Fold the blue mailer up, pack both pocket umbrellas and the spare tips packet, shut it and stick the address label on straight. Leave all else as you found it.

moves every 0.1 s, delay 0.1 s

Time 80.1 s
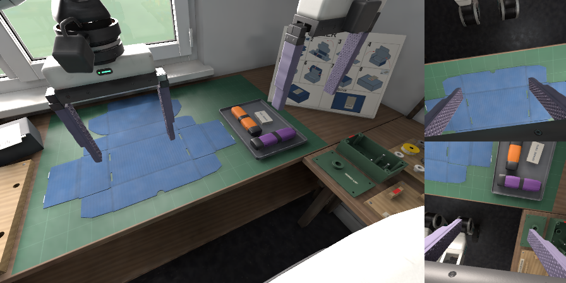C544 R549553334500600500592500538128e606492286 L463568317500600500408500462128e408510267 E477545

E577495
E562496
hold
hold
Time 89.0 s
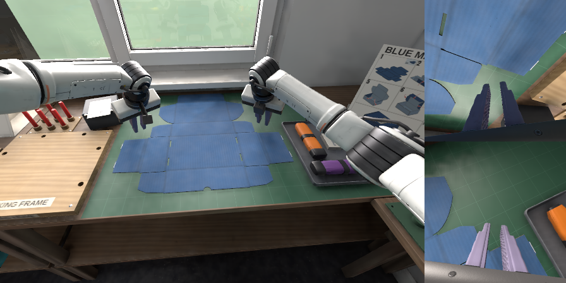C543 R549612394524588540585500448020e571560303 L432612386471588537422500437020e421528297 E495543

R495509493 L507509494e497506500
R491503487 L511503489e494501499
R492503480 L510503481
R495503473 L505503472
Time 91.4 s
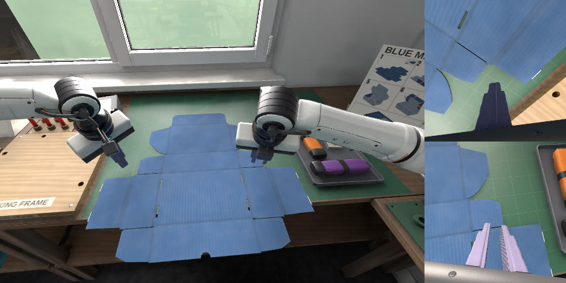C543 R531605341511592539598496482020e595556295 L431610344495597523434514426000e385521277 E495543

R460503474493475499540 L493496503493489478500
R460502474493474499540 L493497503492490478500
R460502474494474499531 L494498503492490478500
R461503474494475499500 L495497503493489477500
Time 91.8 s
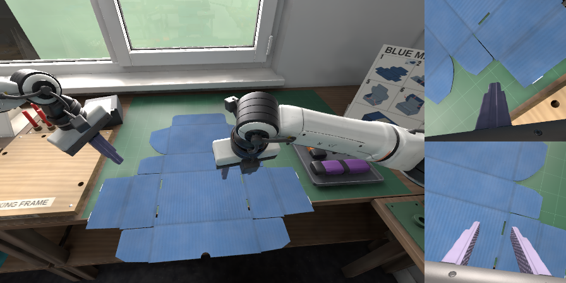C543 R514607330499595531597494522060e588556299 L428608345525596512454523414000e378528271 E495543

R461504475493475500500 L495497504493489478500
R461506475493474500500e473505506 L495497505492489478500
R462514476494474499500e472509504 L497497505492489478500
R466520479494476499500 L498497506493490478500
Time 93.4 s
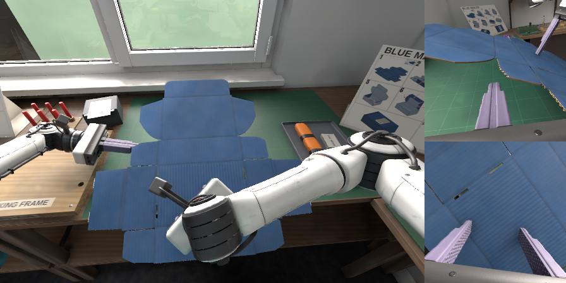C543 R486614313483582555567468568091e568561303 L450606355597525506506500400000e395563282 E495543

R500505502495500499500e501489503 L537497502500501495500
R501506502491501498500 L521498498500500497500
R501508503485501498500 L509497496500500497500
R501509503481500498500 L503496493500500496500
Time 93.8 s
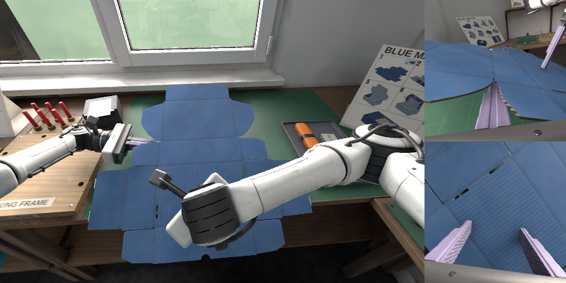C543 R486614313484586548566473570091e568557304 L467605356598518503503500400000e400564285 E495543

R501509502481500499500 L501497491500501497500
R501511502482500501500 L502498488500502499500
R501514503487500507500 L503499486500503501500
R501515502495500513500 L503499485500503502500
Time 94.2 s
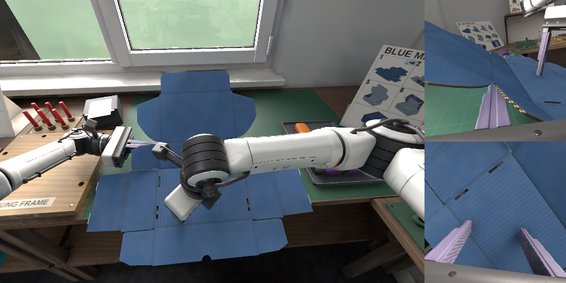C543 R486615313486596524566491575091e570556304 L468604352599514502502500400000e397565282 E495543

R502515502506500519500 L503494484500502504500
R503512501514500524500 L502491481500501506500
R503512501517500525500e555537462 L502493478
R503511500516500523500e547540455 L501497476
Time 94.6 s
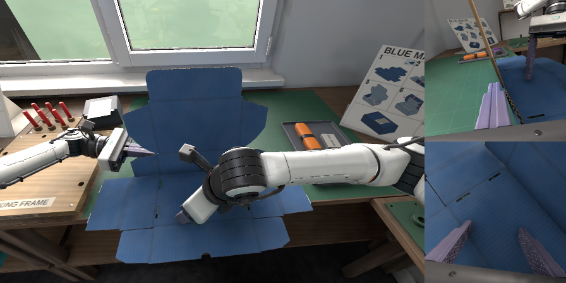C543 R486615313466589530566499575091e587562298 L468603346598518500500500400000e388561277 E495543

R503512499508500513500 L501501476
R503513499500500503500 L502505476
L501508477
L501510480
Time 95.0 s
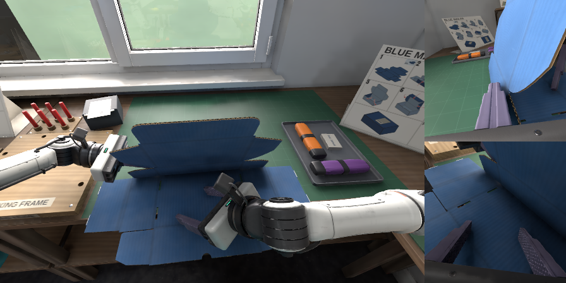C543 R486614313444567549565500576091e599573285 L469602335598521501500501400000e380560269 E495543

L501508487
L500504495
L498497509499500501500
L496492523499498501500e507494512
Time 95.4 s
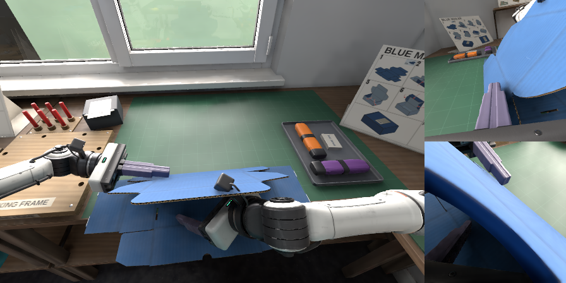C543 R487614313444567548565500576091e599573285 L469604331598520501501501400000e378561266 E495543

L494494533e514496519
L494501533499499500500e520502523
L495505527
L495508520
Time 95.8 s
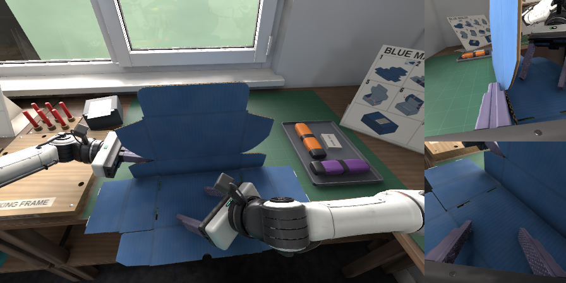C543 R487614313444567548565500576091e599573285 L467602343598521503503500400000e384560274 E495543

L493509515
L492509512
L491509510501500501500
L489510508500500504500
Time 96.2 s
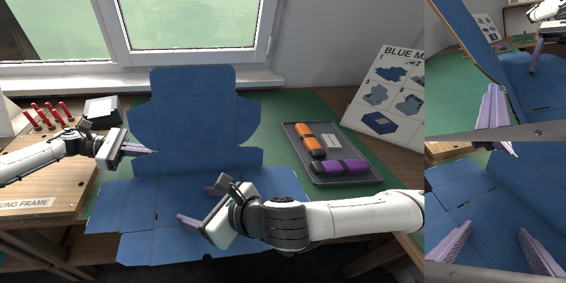C543 R487614313444567548565500576091e599573285 L465605350598521503503500400000e391562279 E495543

L479513504499498511500
L469515501499496519500
L462514498498497524500
L463511497498499525500
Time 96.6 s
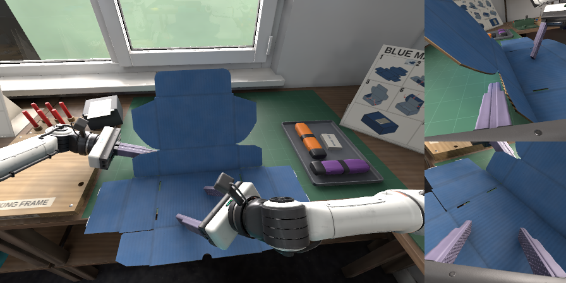C543 R487614313444567548565500576091e599573285 L456610351593536505505500400000e388558278 E495543

R503513500 L477507499499500516500
L492503500
L499502500499500501500
hold
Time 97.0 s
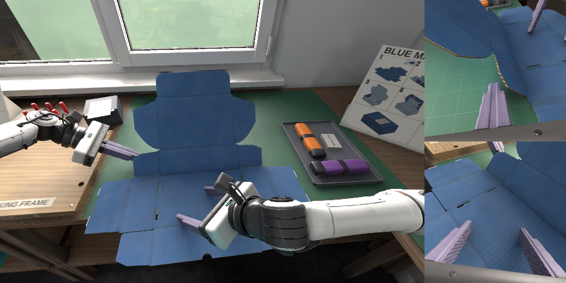C543 R487614313444567548565500576091e599573285 L445613351582557505506500400000e383550277 E495543

hold
L499495481500499500500
L499489460500497500500e465483462
L504484456
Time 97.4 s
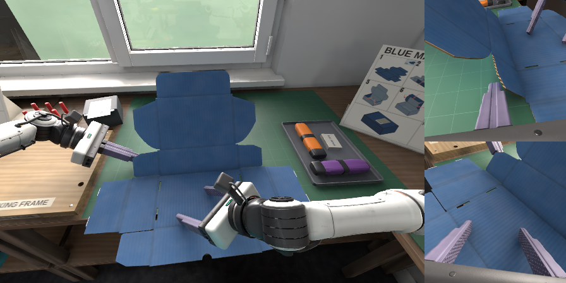C543 R486614313444567548565500576091e599573285 L445612347582558506507500400000e380549273 E495543

L513482461
L524483473
L533486486
L540495498
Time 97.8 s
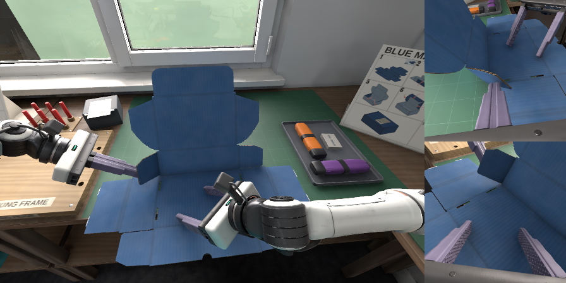C543 R487614313444567548565500576091e599573285 L451605331581558509510500401000e369542259 E495543

L542505505
R503513499496501499500 L536514512e517505526
L527517516
L516515516
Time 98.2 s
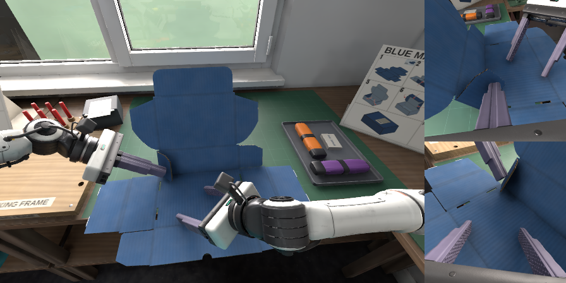C543 R487614313444567548565500576091e599573285 L467606332581558508509500400000e374543267 E495543

L508510512
L497498500
L486486486
L474482483
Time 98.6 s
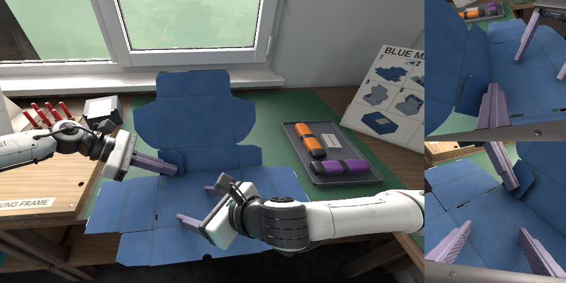C543 R487614313444567548565500576091e599573285 L471609336582557507509500400000e378545272 E495543

R503513499495502498469 L468485486
R503509501489508495500 L467491493
R503505502481516491500 L468495496
R502502503477519489500 L468497480
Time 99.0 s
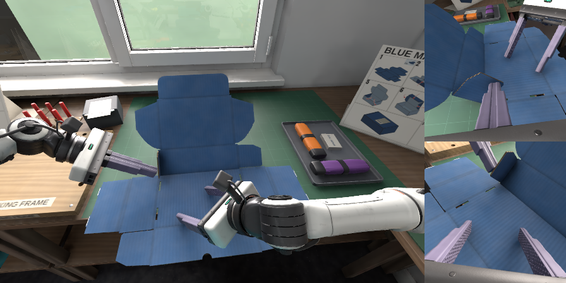C543 R487614314448571548569501573091e597572287 L458603330581558508510500400000e370542261 E495543

R502498501478519490500 L469496459e480493455
R503496503480519490500 L471495448501499497500e480493444
R504494508481519490500 L473496447501498493500
R505496509481519489500 L478501446502497486500
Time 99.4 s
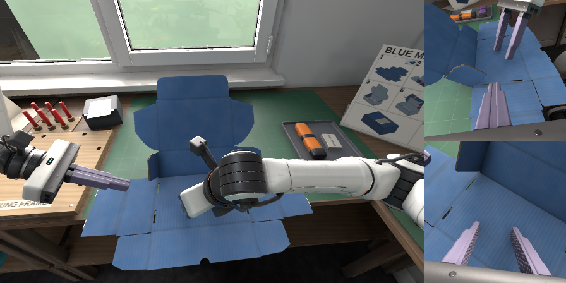C543 R488613315472590534587508549060e580568297 L445601315582556509511501401000e362540242 E495543

R505499509481519489500 L485506445503496480500
R505501509481518490500e474483510 L493513446504494478500
R505503509482517490500e478477510 L498519448504494478500
R504508506489512494500e488484506 L499531460504495478500
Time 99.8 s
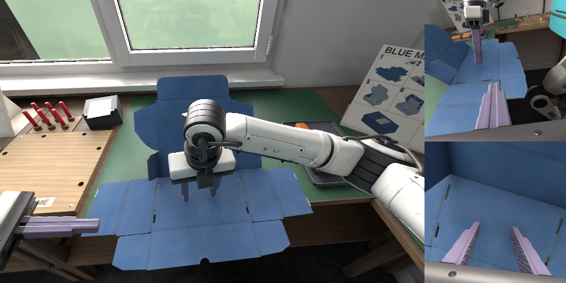C543 R490613319494599510598504520060e567562303 L437603291593532518518501402000e360540218 E495543

R502513503e498494502 L499543476505495478500
R501515501e502503499 L504545490505496480500
R500513501 L513538499505498483500e516555544
R500511500 L535521504503500490500e515545520
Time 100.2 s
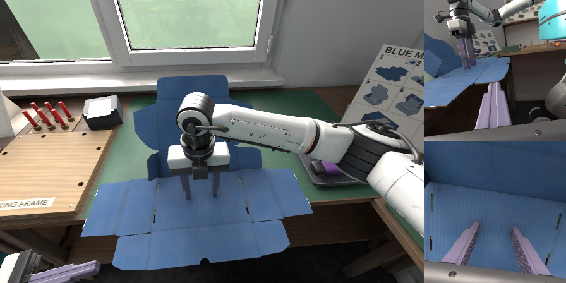C543 R491616320500600500600500509060e564558304 L437619279597499526526500403000e362551233 E495543

L557505508501500497500
L566496510
L563493509e506515503
L540480506499500503500e497499491
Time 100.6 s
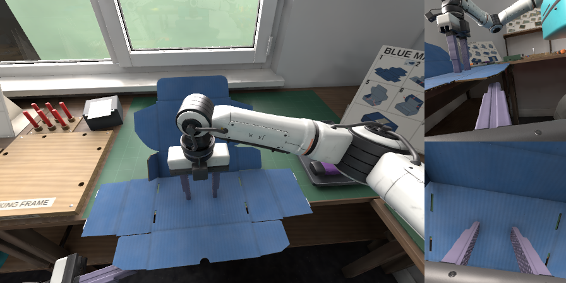C543 R491617321500600500600500509060e564559304 L458624281596489526526500404000e367565241 E495543

L514466504498500506500
L500461509497500509500
L498460516497501511500
L498466522497501514500
